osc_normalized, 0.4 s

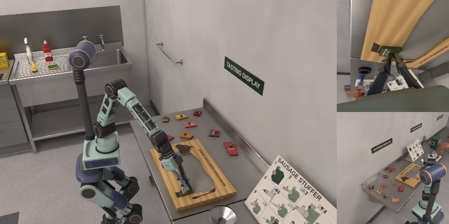R 426 -487 69, 41 -34 -85, 64 77 0, 15. Base. Camera 155 -1556 1142, 15 85 -50, 98 -19 -2

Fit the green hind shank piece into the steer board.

[-0.026, -0.007, -0.046, 0.000, 0.000, 0.013, 0.88, 0.000, 0.000, 0.000]
